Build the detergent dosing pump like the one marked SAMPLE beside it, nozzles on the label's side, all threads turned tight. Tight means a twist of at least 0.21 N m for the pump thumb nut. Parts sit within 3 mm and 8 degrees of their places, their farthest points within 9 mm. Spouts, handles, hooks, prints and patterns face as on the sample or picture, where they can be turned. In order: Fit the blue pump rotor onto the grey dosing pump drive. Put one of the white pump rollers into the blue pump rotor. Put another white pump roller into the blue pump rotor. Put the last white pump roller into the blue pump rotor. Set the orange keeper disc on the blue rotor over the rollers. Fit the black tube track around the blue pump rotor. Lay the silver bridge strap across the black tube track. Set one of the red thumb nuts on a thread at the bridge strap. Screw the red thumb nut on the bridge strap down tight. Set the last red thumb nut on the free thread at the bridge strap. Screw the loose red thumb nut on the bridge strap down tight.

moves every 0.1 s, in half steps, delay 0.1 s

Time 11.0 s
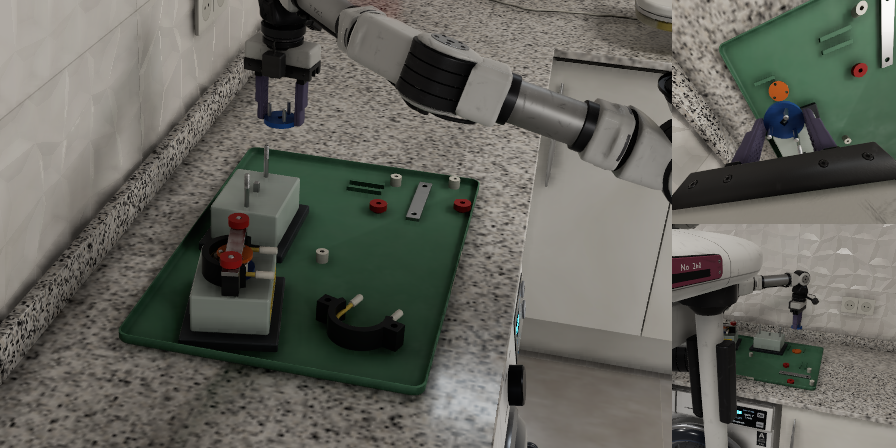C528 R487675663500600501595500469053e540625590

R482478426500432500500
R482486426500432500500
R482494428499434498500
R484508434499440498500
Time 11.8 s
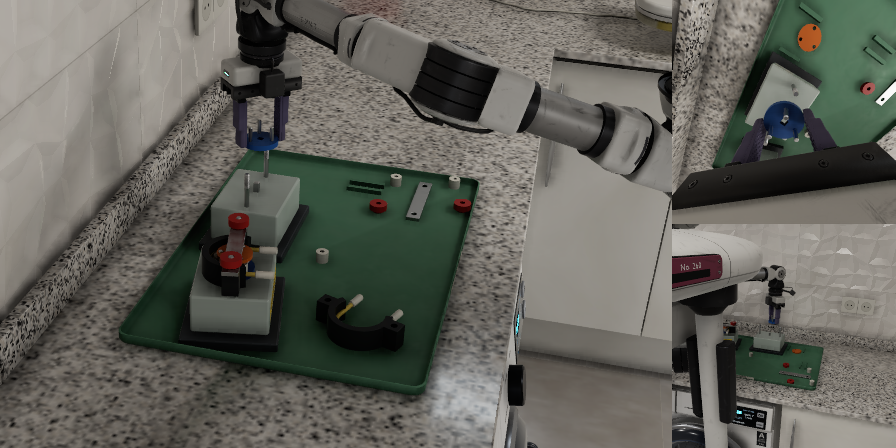C528 R480674636500600500586500551053e542620571

R496550487500488500500
R498544494500494500500
R499532498e499506496
R499518498
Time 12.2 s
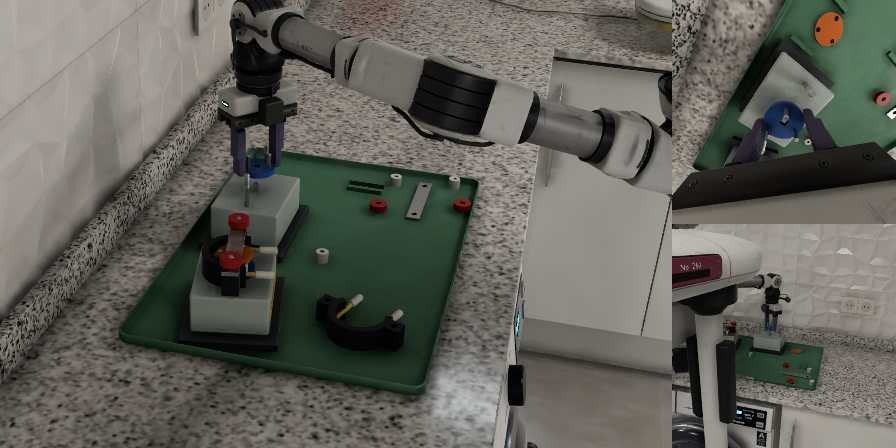C528 R480683633500600500580500560053e542624568

hold
hold
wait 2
R502502499
R502506499502498499500
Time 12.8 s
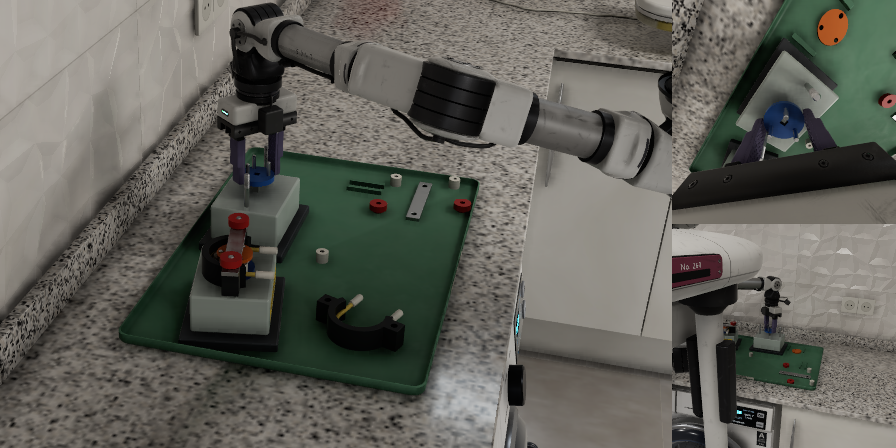C528 R479686633500600500580500560053e542624567

R500510500
R501512502
R501512502
R500510500
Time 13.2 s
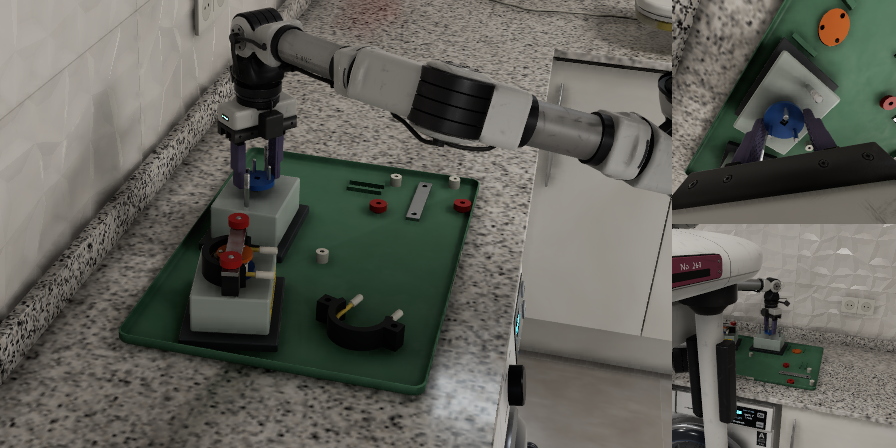C528 R480687633500600501579499561053e541625567

R500512500
R500516500
R500518500
R500518500
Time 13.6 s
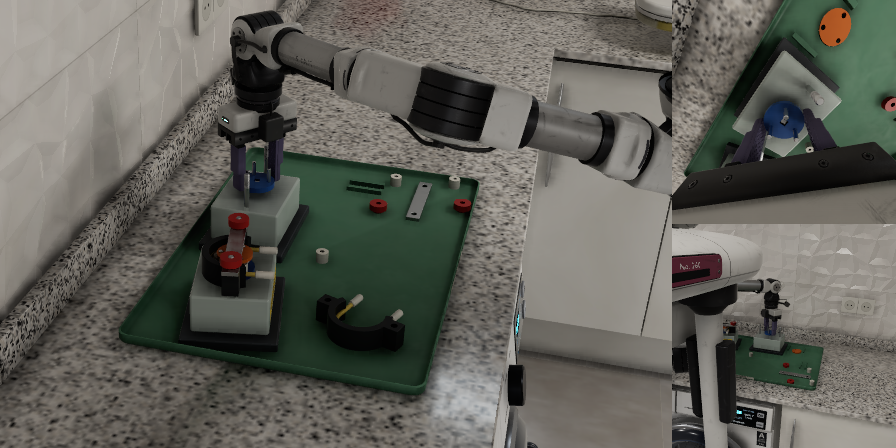C528 R480689633500600501579500561053e541626567

R500520500
R502520499
R502520499
R500520500
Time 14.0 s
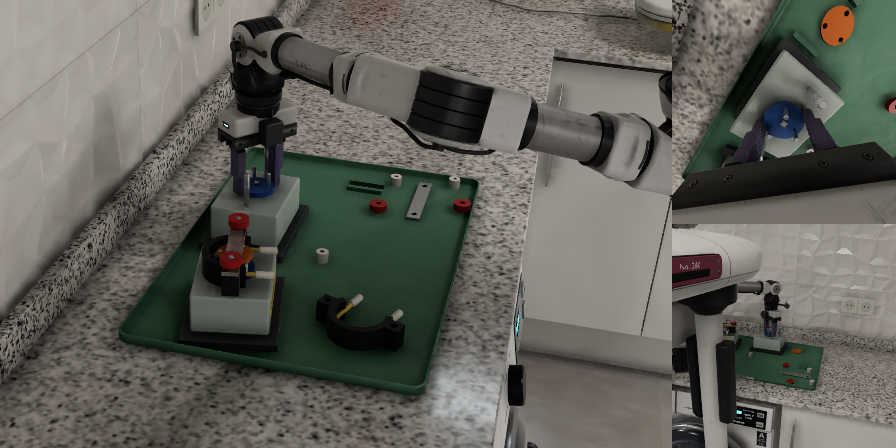C528 R480690633500600501579500561053e541626567

R500518500
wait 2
R500510500
R500504500499500498512
hold
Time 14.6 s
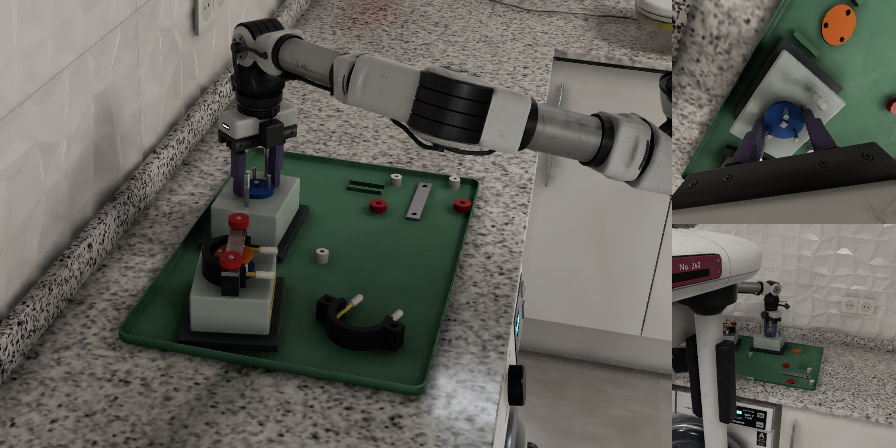C528 R480691633499600500579500561053e541627567

hold
hold
hold
hold
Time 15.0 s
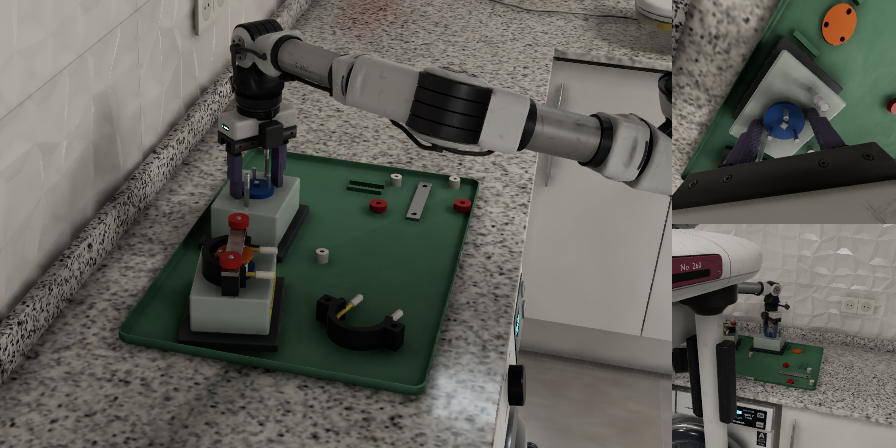C528 R480691633500600500579500561065e541627567

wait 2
R500486500
R502470499
R503442497
R508422492500502500469
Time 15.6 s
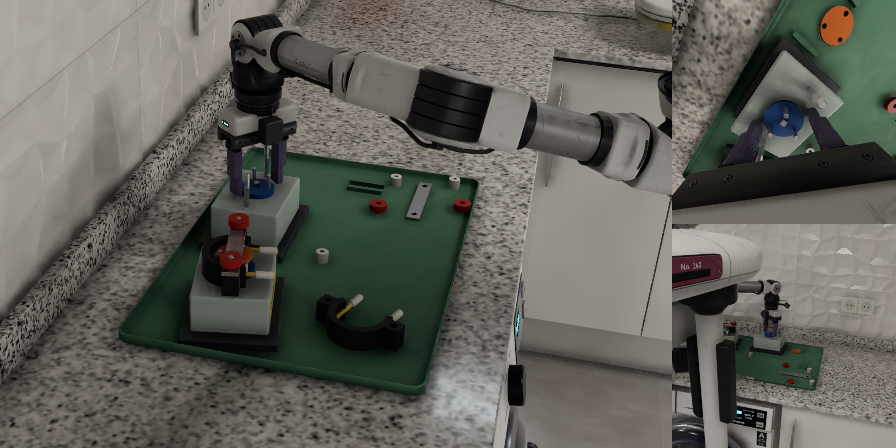C528 R480689633500600500579500561065e541626567

R525412479500504500500
R546420464500506500500e526470445
R567456448500506500500e531488417
R579498439501508498500e535502403
